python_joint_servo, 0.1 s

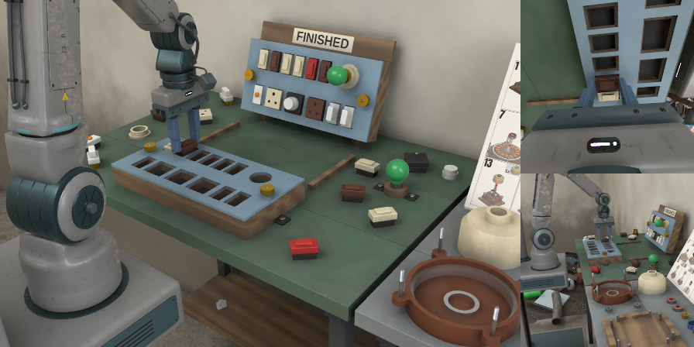R joints -14 6 1 127 0 47 105, 407 92 69, 0 0 -100, -100 -1 0, 43. Torso joints 398. Camera -325 -735 565, 67 58 -47, 64 -77 -4
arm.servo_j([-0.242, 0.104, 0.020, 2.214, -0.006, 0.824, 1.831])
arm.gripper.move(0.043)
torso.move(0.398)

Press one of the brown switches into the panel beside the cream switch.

arm.servo_j([-0.242, 0.118, 0.020, 2.222, -0.007, 0.803, 1.832])
arm.gripper.move(0.031)
